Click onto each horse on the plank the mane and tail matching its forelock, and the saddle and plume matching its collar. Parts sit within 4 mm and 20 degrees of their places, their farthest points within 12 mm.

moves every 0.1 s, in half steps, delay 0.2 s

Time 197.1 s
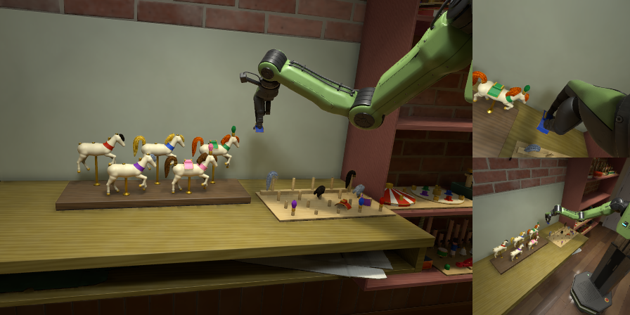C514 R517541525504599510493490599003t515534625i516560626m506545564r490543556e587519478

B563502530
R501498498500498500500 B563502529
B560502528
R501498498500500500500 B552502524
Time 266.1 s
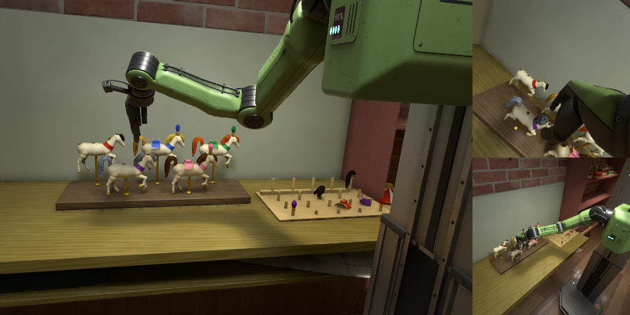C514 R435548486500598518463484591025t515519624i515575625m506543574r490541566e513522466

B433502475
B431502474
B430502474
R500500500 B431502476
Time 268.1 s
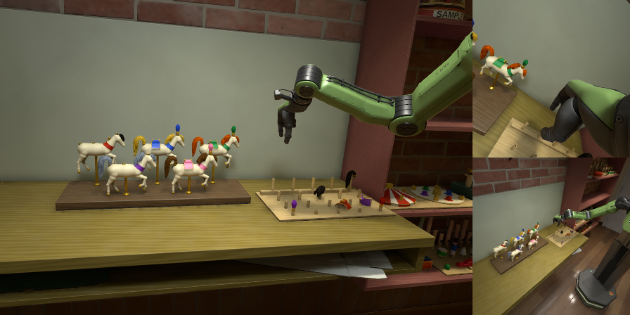C514 R540548513503598517482484597025t515519624i515575625m506543574r490541566e616522478

R506528477500486497500
R512544463501478496500
R514556452498472496500
R513564446498468496500
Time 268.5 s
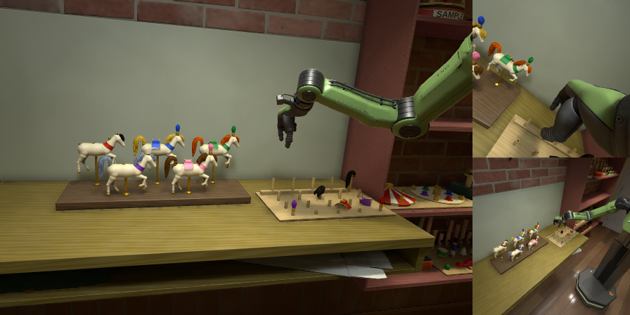C514 R541551510503598517475484596025t515519624i515575625m506543574r490541566e618523478

R514566445497466497500
R516570443496466499500
R517572441492468501500
R517570441490470502500
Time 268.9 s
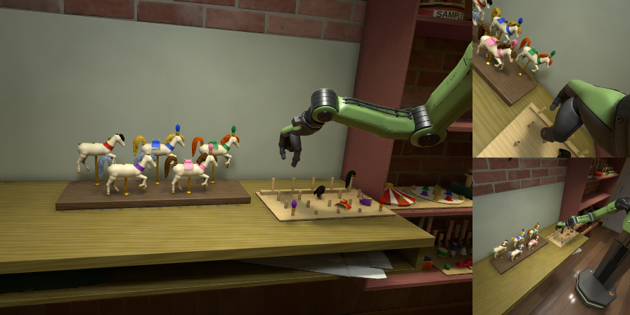C514 R544565499502599516453486587025t515519624i515575625m506543574r490541566e628528474

R514566445492472504500
R511552458492480504500
R508536471493488502500
R503518484496494502500
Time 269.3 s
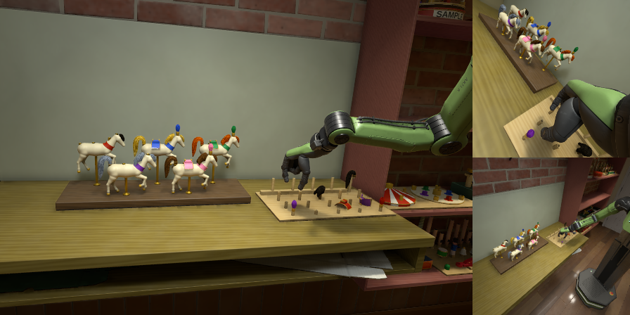C514 R547579487497599511436490576025t515519624i515575625m506543574r490541566e638532470

R501510493
R501504496
hold
hold
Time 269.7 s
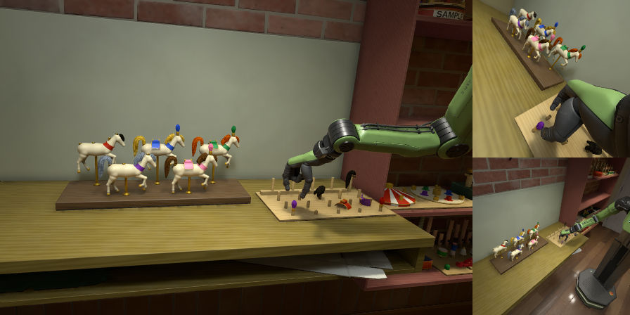C514 R548582485496600508433491574025t515519624i515575625m506543574r490541566e641533467

hold
R501520498497498500500t500505500i500495500
R501540498496498499500
R501550498494498498500i500495500
R500548500496498499500t500504500i500495500
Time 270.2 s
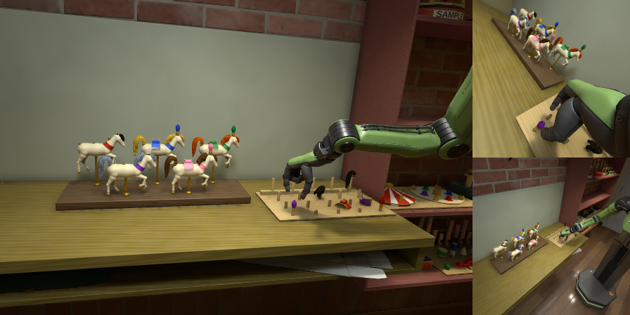C514 R548583484496600508433491574025t515519624i515575625m506543574r490541566e641533467

R500538500496498499500t500504500i500495500
R500524500t500504500i500495500
R500510500t500504500i500495500
Rt499504500i500495500
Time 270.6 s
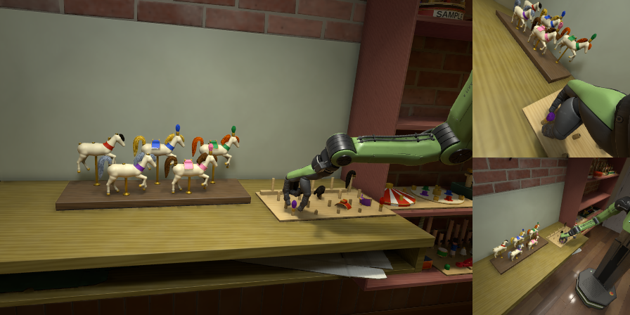C514 R548593484497600504432495573016t515525624i515568626m506543574r490541566e641536463

Rt500504500i501494500
Rt500504500i501494500
Rt500505500i500494500
Rt500505500i500494500
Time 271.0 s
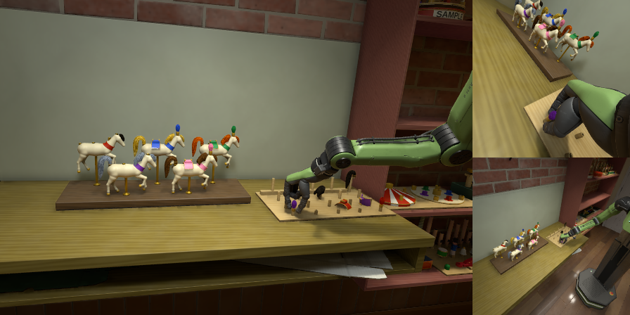C514 R548595484497600504432495573007t515530624i516562626m506543574r490541566e641537462

Rt500505500i500499500
Rt500502499i501496498
R501494498t500506498i501491497m500500499r500500499
R501486498t501510496i502487495m500500497r500500497
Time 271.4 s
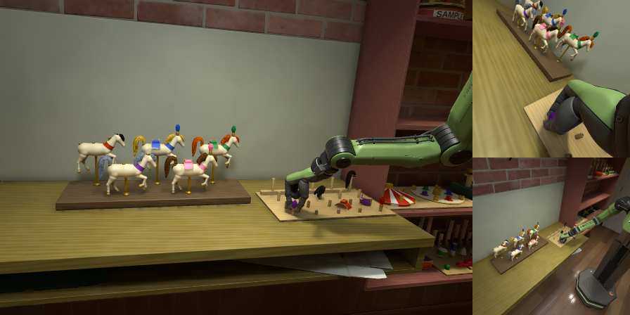C514 R548595484497600504432495573001t515534625i516558627m506543574r490541566e641536462

R500476500502502501500t501512496i502487496
R500470500502502501500m500500497r500500497
R496454499504502501500m500500497r500500497
R489436501507504501500m500500497
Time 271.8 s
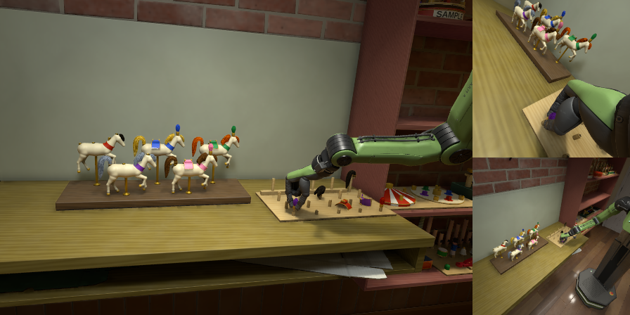C514 R548593484497600504432495573000t515535624i516556625m506544572r490541564e641536464

R475422508507510501500m500500497r500500497
R461420512506516499500
R452418518503520497500m500500497r500501497
R446418518500524497500
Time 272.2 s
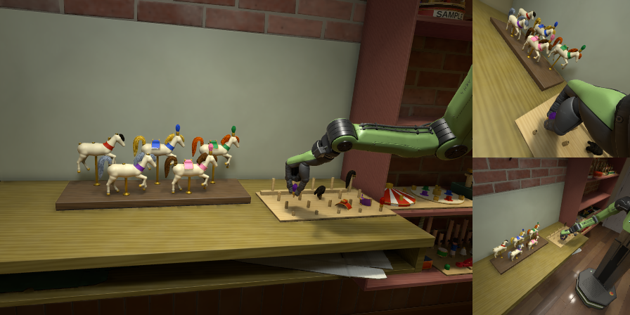C514 R546580485496600508435491576000t515535624i516556626m506544568r490541560e639533467

R447420521498524499500
R451422522497522500500t502512497m500500497r500501498
R462434518496520502500
R471452513496514502500
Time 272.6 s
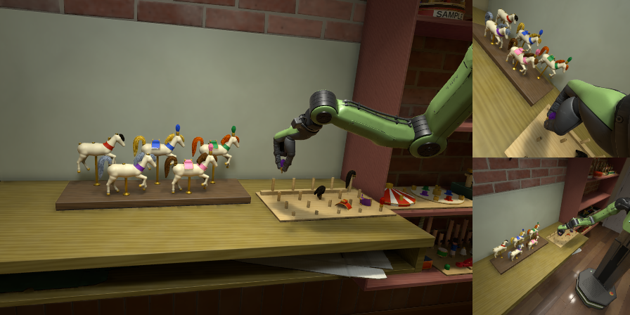C514 R536563488499600509448491585000t515535624i516555626m506544566r490542558e622533467

R484472507497508500500m500501499r500501499
hold
hold
hold
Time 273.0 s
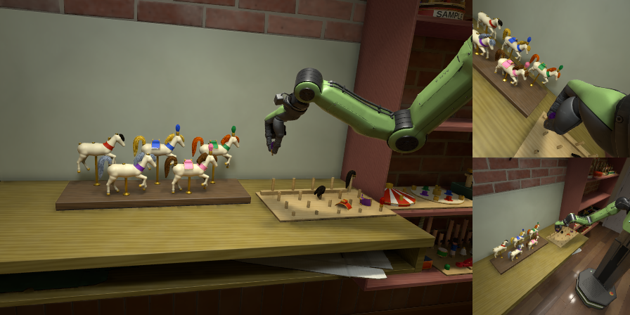C514 R529553491499600507457493590000t515535625i516556626m506544563r490542556e611531467

hold
B504500500
B513500501
B525500503
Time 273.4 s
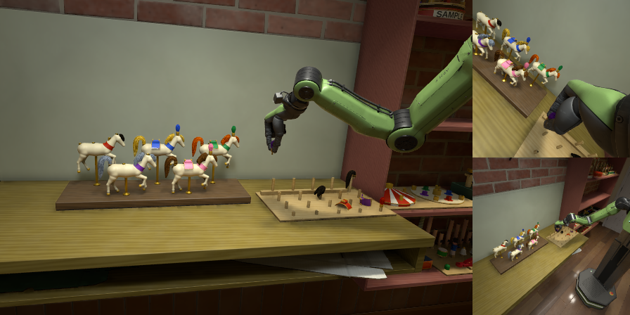C514 R529552491499600507458494590000t515535625i516556626m507545563r490543555e611531467

B537500504
R492504501 B548500505
B556500506
B562500507
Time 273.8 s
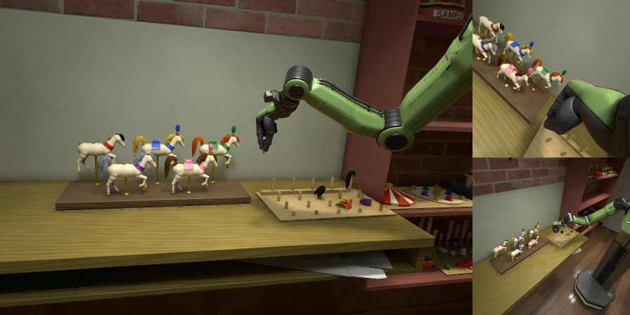C514 R520552491498600507457493590000t515535625i516556626m507545563r490543555e601531468

B566501507
B568501507
B567501506
B564500504
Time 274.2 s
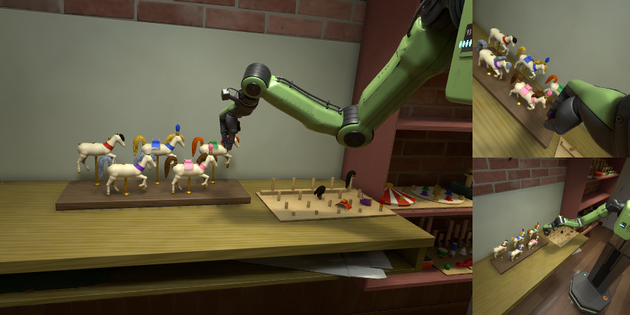C514 R492552491499600507456493589000t515535625i516556626m507545563r490543555e574531468

B558500505
B551500505
B541500505
B530500503
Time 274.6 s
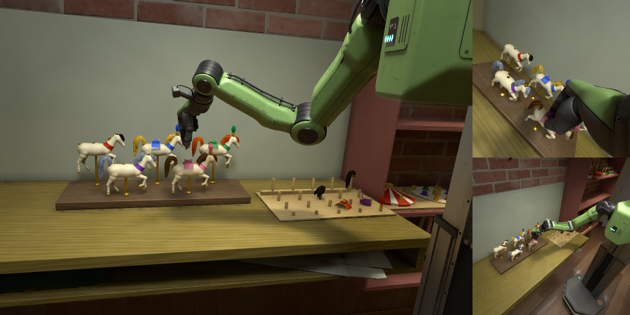C514 R463552490499600507454494589000t515535625i516556626m507545563r490543555e546530469

B518500502
hold
hold
hold
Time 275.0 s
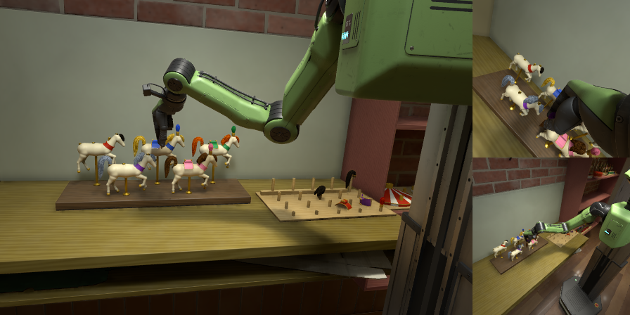C514 R448553489499600507453494588000t515535625i516556626m507545563r490543555e531530469

hold
hold
R481500512
R465498527499502499500
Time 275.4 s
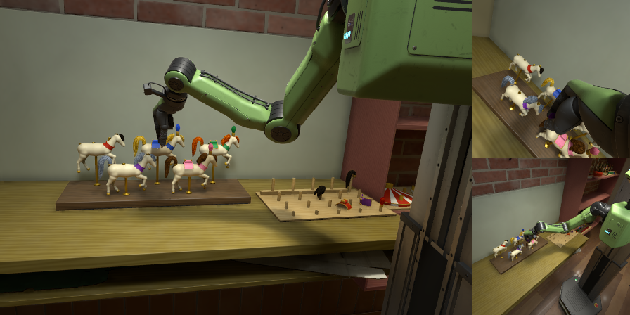C514 R449552489498600507453493588000t515535625i516556626m507545563r490543555e531530469

R448500539497502500500
R441504544497500500500
R456514533497500500500
R480524517497498500500
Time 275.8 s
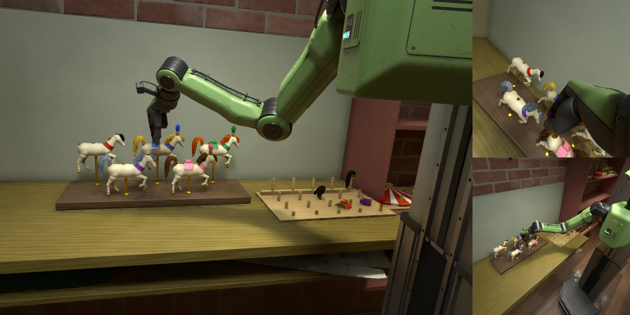C514 R442552494499600505454495589000t515535625i516556626m507545563r490543555e525529468

R496526504
R501520501
R501516501
R500516500
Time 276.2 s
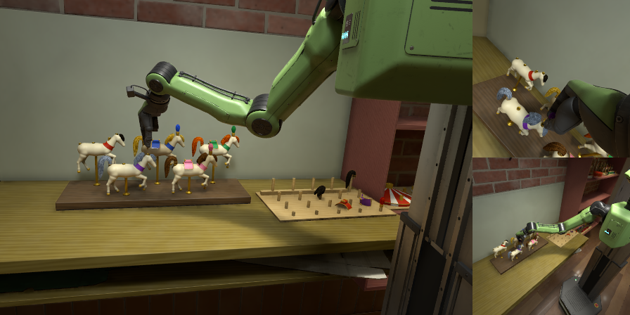C514 R436556498500600504453497588000t515535625i516556626m507545563r490543555e520527467

R500514500500498500500
R500514500
R501512499
R500512500
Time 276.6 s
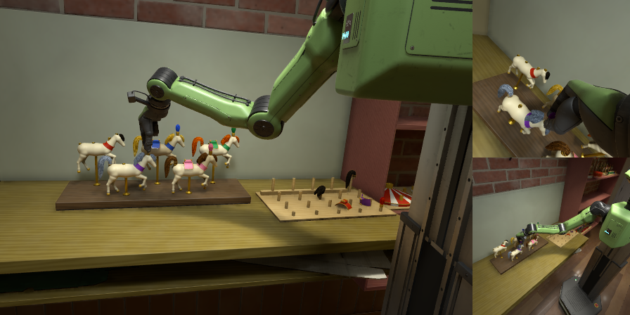C514 R436560498499600503453497588000t515535625i516556626m507545563r490543555e521528466

hold
R500506500500500500500t503512496i502489496
hold
hold
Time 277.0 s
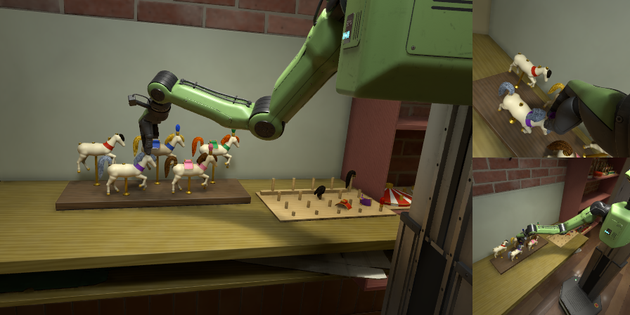C514 R436561498499600503452497588000t515535625i516556626m507545563r490543555e521528466

R500504500t502509497i501491497
Rt500503499i500497499
Rt500499500i500501500
Rt500498500i500502500
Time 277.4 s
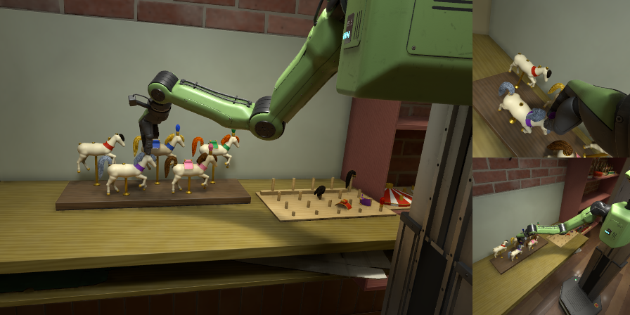C514 R436562498499600503452497588000t515535624i516556626m507545563r490543555e521528466

Rt500497500i500503500
Rt500496500i499504500
Rt500494500i499508500m500499505r500498504
Rt500497500i499506500m500499504r500497506
